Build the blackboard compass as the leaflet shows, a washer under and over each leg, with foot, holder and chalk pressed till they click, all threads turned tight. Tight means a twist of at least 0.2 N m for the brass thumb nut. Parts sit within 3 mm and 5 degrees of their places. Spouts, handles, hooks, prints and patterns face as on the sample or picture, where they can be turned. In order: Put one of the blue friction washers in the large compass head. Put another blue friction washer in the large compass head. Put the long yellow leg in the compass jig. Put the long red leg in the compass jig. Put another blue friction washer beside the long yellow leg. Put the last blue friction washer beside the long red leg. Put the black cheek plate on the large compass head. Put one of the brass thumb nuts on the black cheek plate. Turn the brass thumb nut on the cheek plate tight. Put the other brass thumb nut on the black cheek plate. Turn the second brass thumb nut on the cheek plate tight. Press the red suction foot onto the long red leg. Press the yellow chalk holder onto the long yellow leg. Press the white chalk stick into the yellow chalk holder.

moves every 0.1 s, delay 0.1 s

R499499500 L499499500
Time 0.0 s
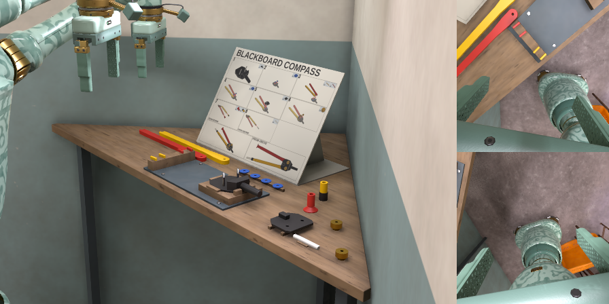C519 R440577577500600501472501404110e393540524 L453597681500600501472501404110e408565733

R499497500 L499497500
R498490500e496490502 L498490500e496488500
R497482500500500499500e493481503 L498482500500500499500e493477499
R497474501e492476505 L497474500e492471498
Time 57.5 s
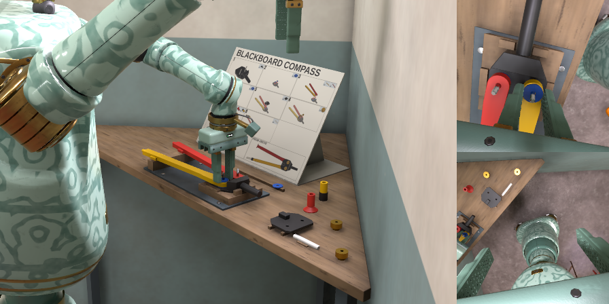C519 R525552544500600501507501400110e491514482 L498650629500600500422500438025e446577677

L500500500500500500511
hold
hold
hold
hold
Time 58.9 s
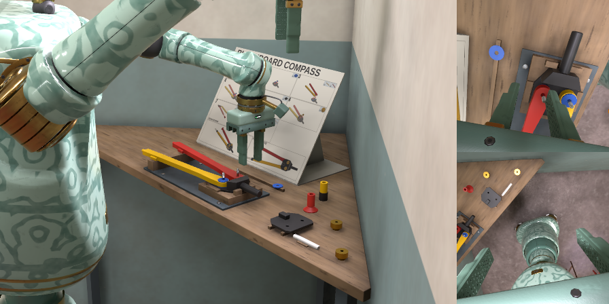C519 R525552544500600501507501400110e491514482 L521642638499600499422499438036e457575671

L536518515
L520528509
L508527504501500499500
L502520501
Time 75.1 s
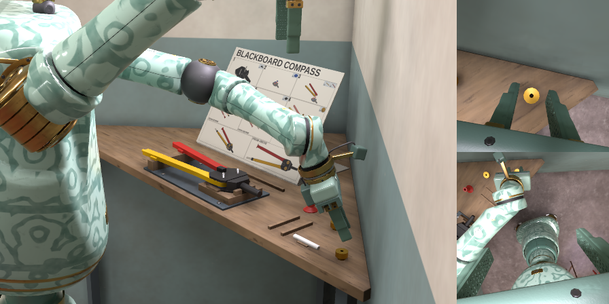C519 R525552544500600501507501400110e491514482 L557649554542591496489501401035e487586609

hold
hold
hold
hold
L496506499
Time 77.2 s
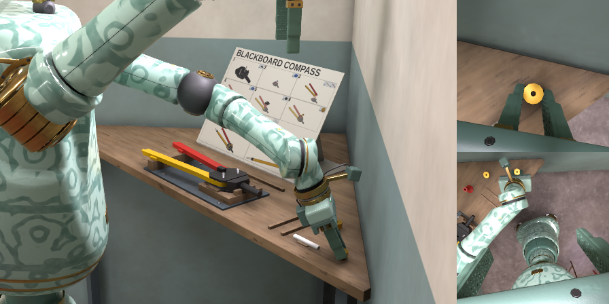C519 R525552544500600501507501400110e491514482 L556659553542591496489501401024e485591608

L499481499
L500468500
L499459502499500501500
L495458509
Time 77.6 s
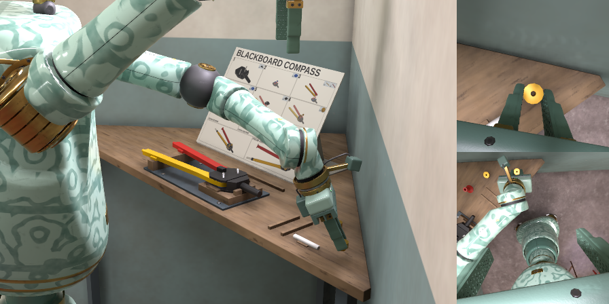C519 R525552544500600501507501400110e491515482 L556651553542590496489501401024e487586610

L489465518
L479478535
L471491551e486491561
L466499559e479494564
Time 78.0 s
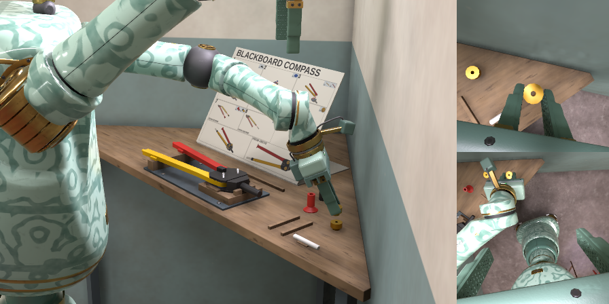C519 R525552544500600501507501400110e491515482 L551636561542590495489500401024e487579624

L465501560e472496562
L465501560500500501500
L465500560
L465501560
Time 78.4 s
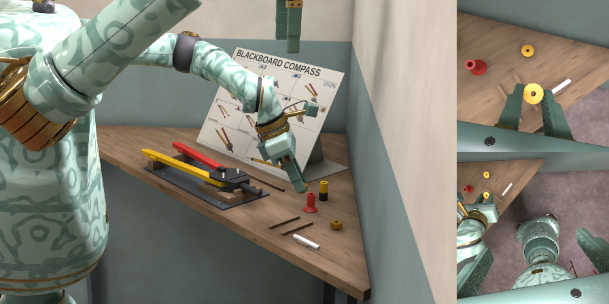C519 R525552544500600501507501400110e491514482 L537636587543590495488500401024e475577652

L465501560
L465501560500500501500
L466500560
L467501557
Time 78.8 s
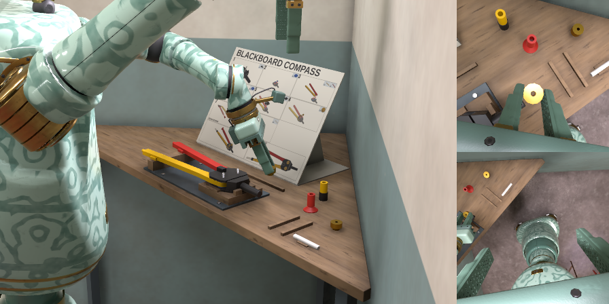C519 R525552544500600501507501400110e491514482 L521636616542590495488500401024e448575676

L470503551
L479507535
L489510519
L496508508
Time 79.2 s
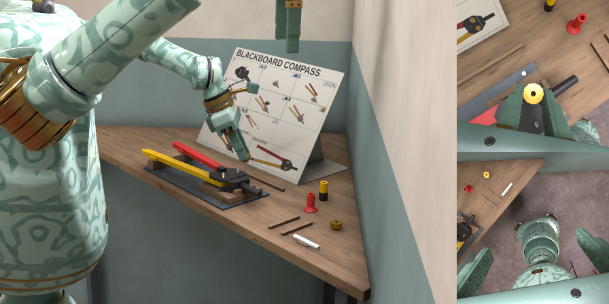C519 R525552545500600501507501400110e491514482 L511638634542591495488500401024e433574683

hold
hold
hold
L499500499
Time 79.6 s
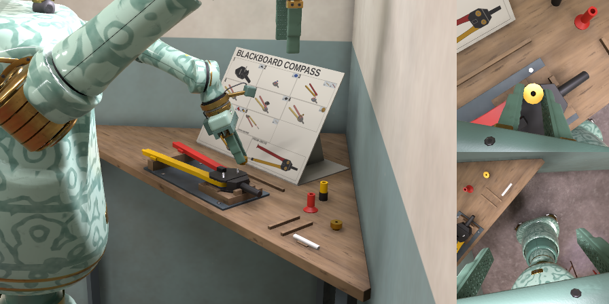C519 R525552544500600501507501400110e491514482 L510640636542591495488500401024e431574683

L497501500
L495503500
L495503500
L495503500
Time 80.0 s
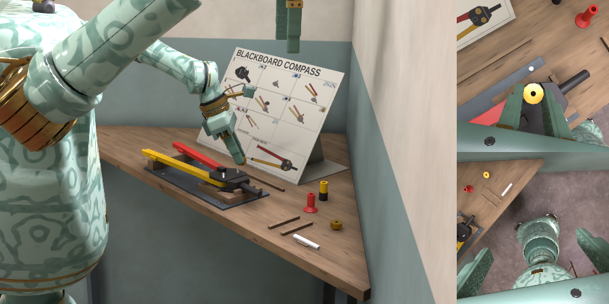C519 R525552544500600501507501400110e491514482 L509641636542591495488500401024e430574683

L496504500
L497505500
L498505500
L499505500
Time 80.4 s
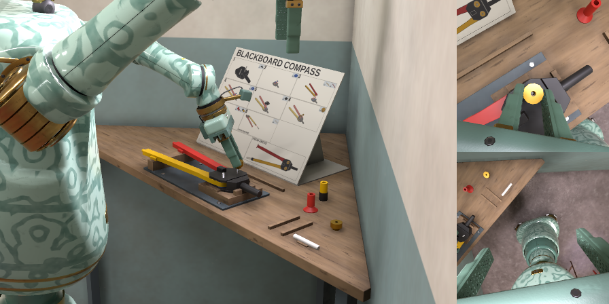C519 R525552544500600501507501400110e491514482 L507642636542591495488500401024e429575683

L499505500
L499505500
L500503500
hold
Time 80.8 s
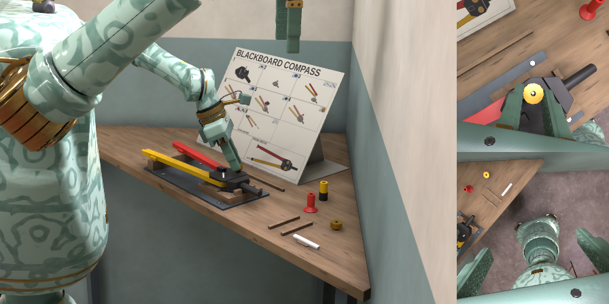C519 R525552544500600501507501400110e491514482 L507645636542591495488500401024e429576683

L499502500
hold
L500500500500500500500
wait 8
L500500500500500500510
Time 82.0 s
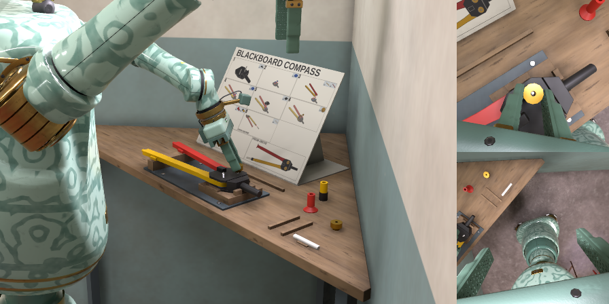C519 R525552544500600501507501400110e491514482 L507645636542590495488500401024e429576683

L500500500500500500508
hold
hold
L499499500500494502500
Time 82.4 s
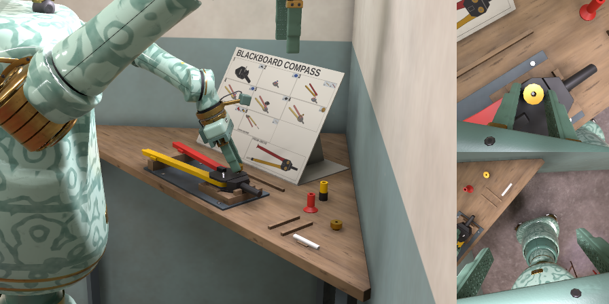C519 R525552544500600501507501400110e491514482 L507645636542590495488500401032e429576683

L499501502499476506500
L499501502499460510500
L500500502498453511500
L499499501496452510500
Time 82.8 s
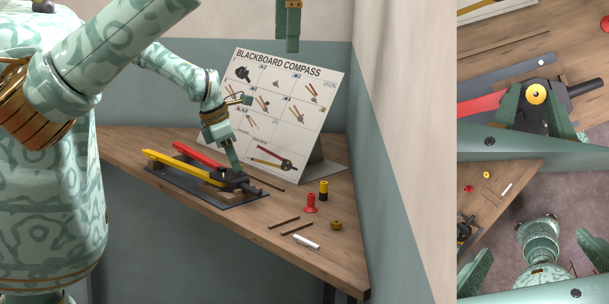C519 R525552544500600501507501400110e491514482 L507645637534594506521499402032e436577681

L498499501493452509500e526495489
L498498500492452508500
L499498499491452506500
L500499497489452504500
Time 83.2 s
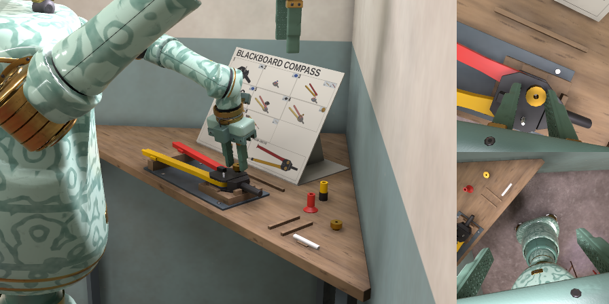C519 R525552544500600501507501400110e491514482 L507645637511598514580499440032e447575677

L501498497488453502500
L502498497490458501500
L501499499495476501500
L500499499498493500500
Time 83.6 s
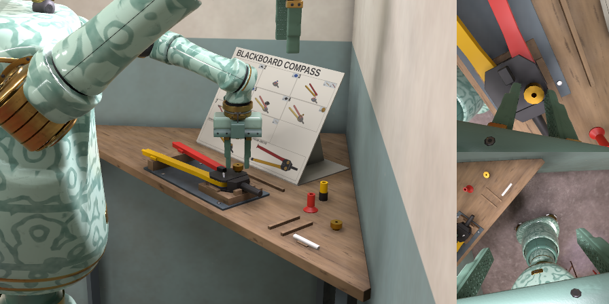C519 R525552544500600501507501400110e491514482 L507645636500600502600500505032e448574676

hold
hold
L499501500500525500486
L499501500500550500500
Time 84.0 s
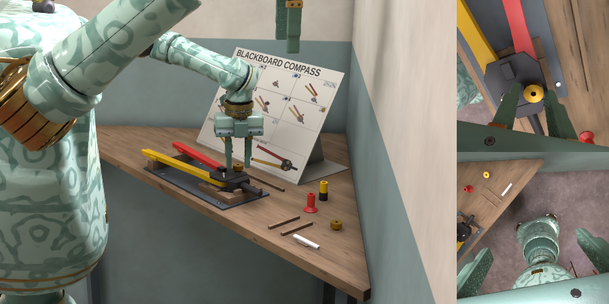C519 R525552544500600501507501400110e491514482 L507644636500600500599500511032e448574676

L500500500500559500500
L500500500500560500500
L500500500500560500500
L500500500500560500500
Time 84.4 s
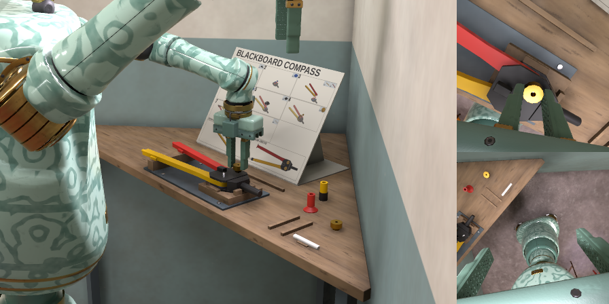C519 R525552544500600501507501400110e491514482 L507645636500600500577500436024e447577676

L500500500500560500500
L500500500500560500500
L500500499500560501500
L500500499500560501500
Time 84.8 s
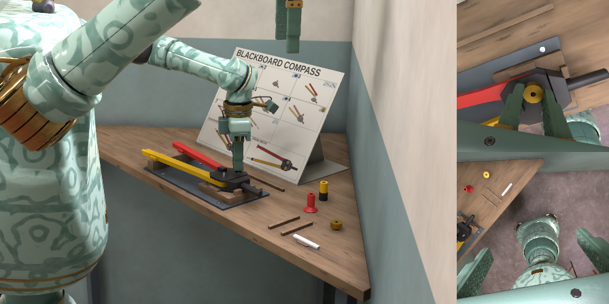C519 R525552544500600501507501400110e491514482 L507645636500600500497500400024e447579676

L500500499500560500500
L500500498500560500500
L500500498500560501500
L499501498499560501500
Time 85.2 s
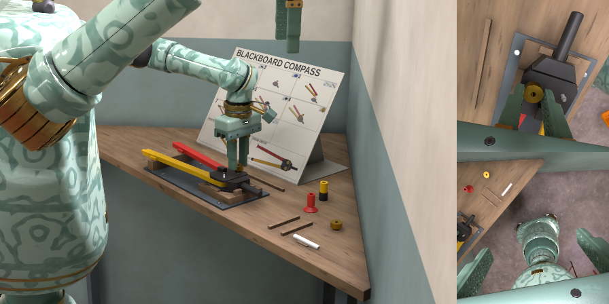C519 R525552545500600501507501400110e491514482 L507645637500600501414500449024e446582676

L499501498499560501500e499502500
L499500498499560501500
L499500498500560501500
L499501498500560501500
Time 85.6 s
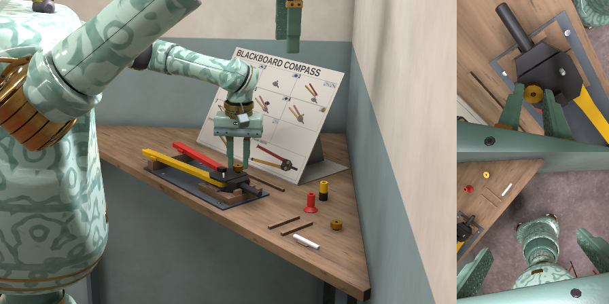C519 R525552544500600501507501400110e491514482 L508645637500600500407500536024e446583675

L498501498499560501500
L498501498499560501500
L498501498500560501500
L498501499500560501500
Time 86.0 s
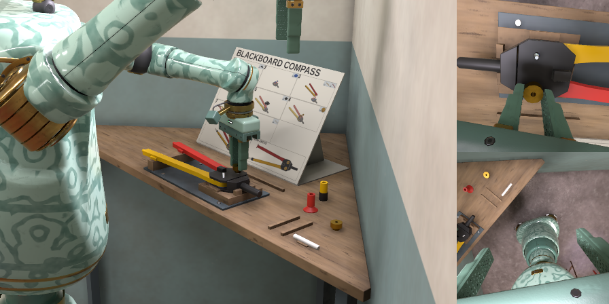C519 R525552544500600501507501400110e491514482 L508645636500600500459500591024e446585675

L497501499500560501500
L497501500500560501500
L498501500500560501500
L498501500500556501500
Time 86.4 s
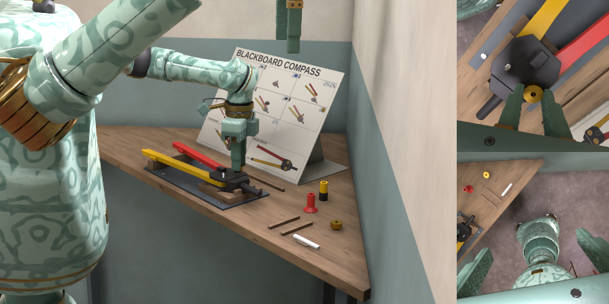C519 R525552544500600501507501400110e491514482 L508645636501600500546500589024e445588674

L498501500500536501500
hold
L499500500
hold
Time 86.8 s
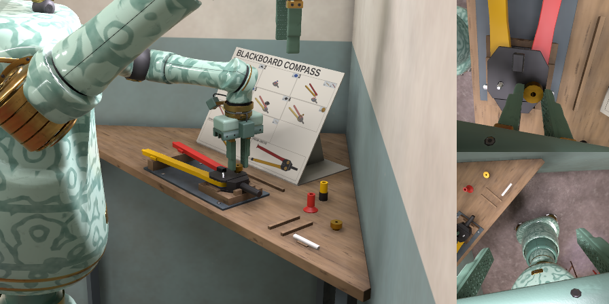C519 R525552544500600501507501400110e491514482 L507645636501600500585499552024e445589674

L499500500500496500510
L499500500500475500508
L499499500500452500500
L500499500500442500500
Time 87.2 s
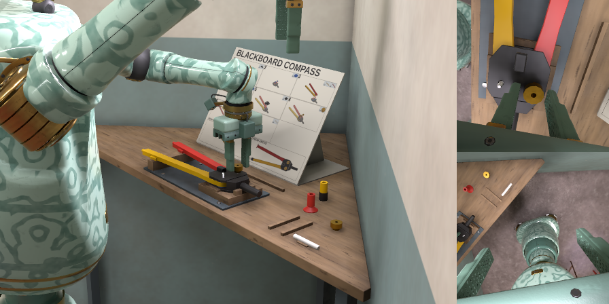C519 R525552544500600501507501400110e491514482 L507645636500600500576500565032e445589674

L499499500500441500500
L499499500500440500500
L499499500500440500500
L500500500501440499500
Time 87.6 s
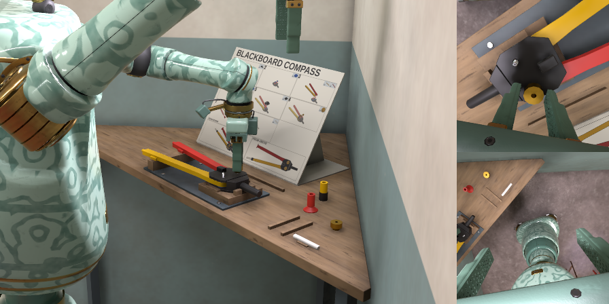C519 R525552544500600501507501400110e491514482 L507645636500600500498500600032e445587675

L500500500501440499500
L500499500500440500500
L500499500500440500500
L500499499500440499500
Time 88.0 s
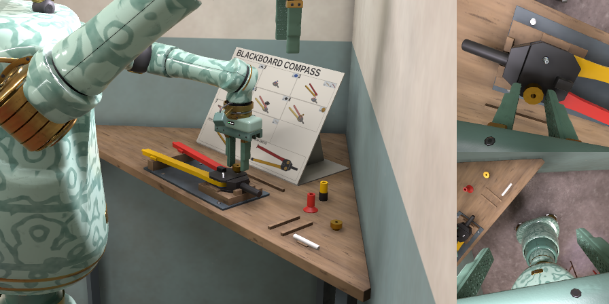C519 R525552544500600501507501400110e491514482 L507645636500600500421500561032e446584675

L499500499500441499500
L499500500500441500500
L499499501500440500500
L500499500500440500500
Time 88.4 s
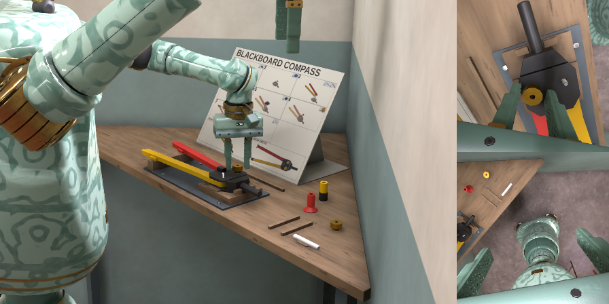C519 R525552544500600501507501400110e491514482 L507645636500600500406500465032e446582676

L500499499500440500500
L499500500500440500500
L499500500500440499500
L500499500500441499500
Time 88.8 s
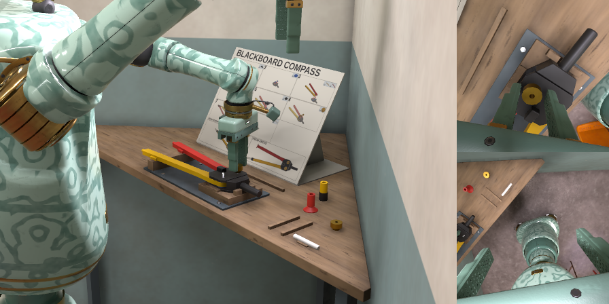C519 R525552544500600501507501400110e491514482 L507645636500600500459500409032e447580676

L500499500500441500500
L500499500500440500500e503491500
L499500499500440500500
L499499500500440500500
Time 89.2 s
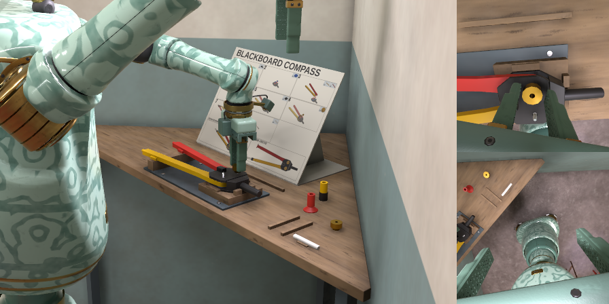C519 R525552544500600501507501400110e491514482 L507645636500600500545500411032e447577676

L500499500500440499500
L500499500500440499500
L499500500500445500500
L499500500500466500500
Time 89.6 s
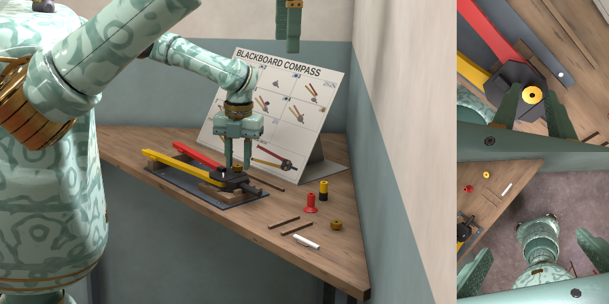C519 R525552544500600501507501400110e491514482 L507645636500600500600500491032e448574676

L500499500500488500500
L500499500500498500500
hold
L500500499500504500486
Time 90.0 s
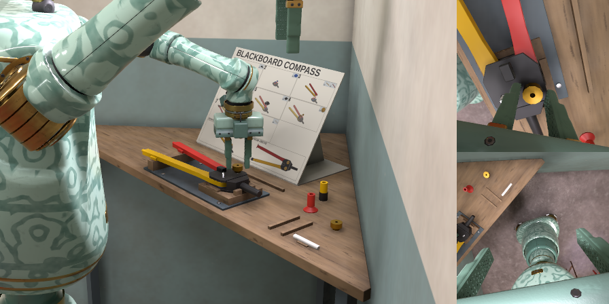C519 R525552544500600501507501400110e491514482 L507645636500600500599500511032e448574676

L500499499500525500500
L499499500500548500500
L499499500500558500500
L499499500500559500500
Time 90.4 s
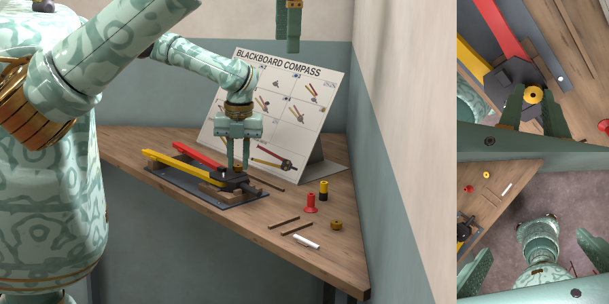C519 R525552544500600501507501400110e491514482 L507645636500600500597500475023e448575676

L499499500500560500500
L499500500500560501500
L500500500500560501500
L500499500500560500500
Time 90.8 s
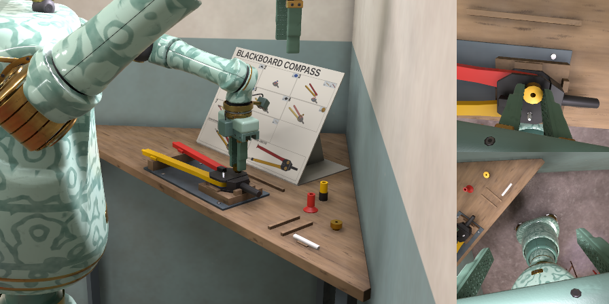C519 R525552544500600501507501400110e491514482 L507645636500600500541500409023e447578676

L500500500500560500500
L500500499500559501500
L499500499500559501500
L499500500500560500500
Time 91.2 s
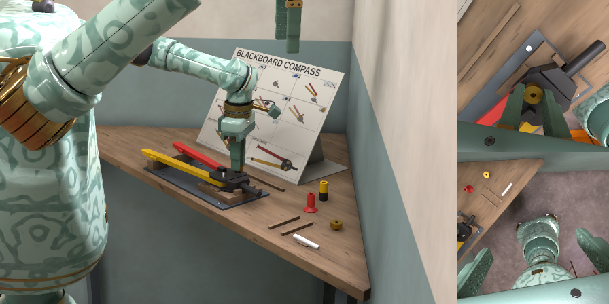C519 R525552544500600501507501400110e491514482 L507645636500600500454500411023e447580676

L499500499500561500500
L499500499500560501500
L499500499500560501500
L499500499500560501500
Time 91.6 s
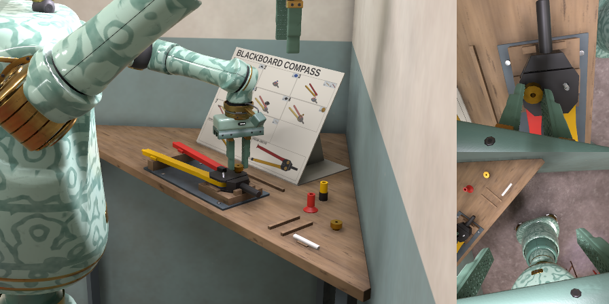C519 R525552544500600501507501400110e491514482 L507645636500600500402500481023e446582676

L499500499500560501500
L499500499500560501500
L498500499500560501500
L498500499500560501500
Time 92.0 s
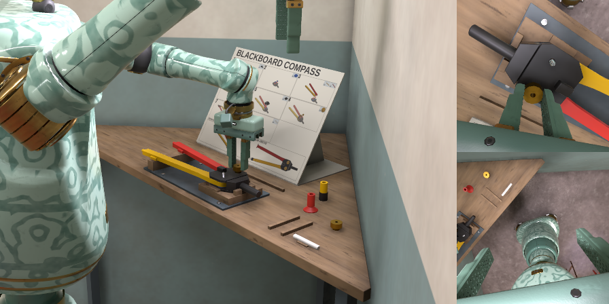C519 R525552544500600501507501400110e491514482 L508645636500600500424500565023e446585675

L498500499500560501500e500502500
L499500499500560501500
L499500499500560501500
L498500499500560501500
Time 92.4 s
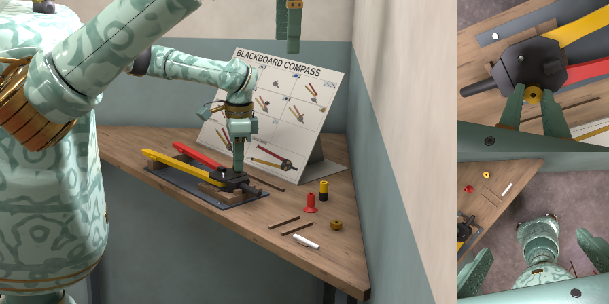C519 R525552544500600501507501400110e491514482 L508645636501600500503500600023e445586675

L498500499500560501500
L499500499500556501500
L499500500500535501500
hold
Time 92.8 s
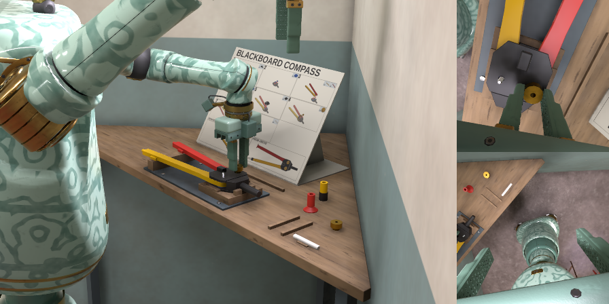C519 R525552544500600501507501400110e491514482 L507645636501600500579499561023e445589674

hold
hold
L499500500500475500510
L499500500500450500509
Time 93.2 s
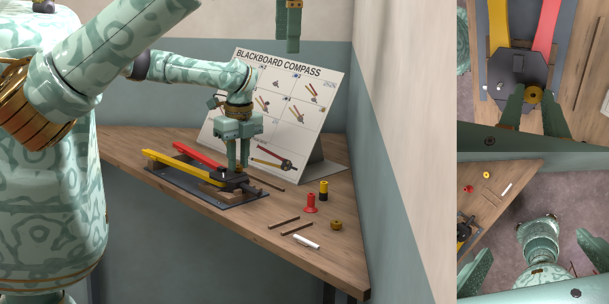C519 R525552544500600501507501400110e491514482 L507645636500600500585500553023e445589674

L499499500500441500500
L499499500500441500500
L499499500500440500500
L500499500500440499500
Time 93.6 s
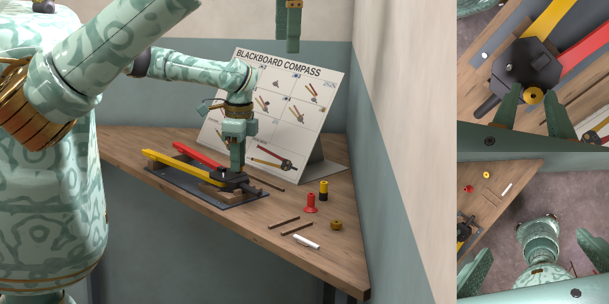C519 R525552544500600501507501400110e491514482 L507645636500600500521500598032e445587675

L500499499500440499500
L499500499500440500500
L500499500500440500500
L500500500501440500500
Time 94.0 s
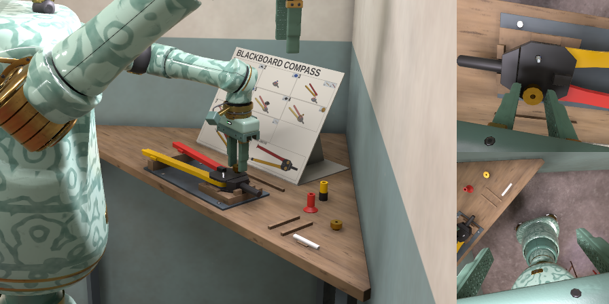C519 R525552544500600501507501400110e491514482 L507645636500600500436500577032e446585675

L500499500501441500500
L499499500500441500500
L499500500500440499500
L500500500500440499500
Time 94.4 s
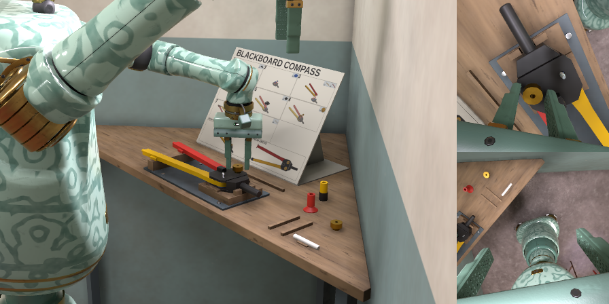C519 R525552544500600501507501400110e491514482 L507645636500600500401500487032e446582676

L500499500500440500500
L500499500500440500500
L499500500500440500500
L499499500500440499500
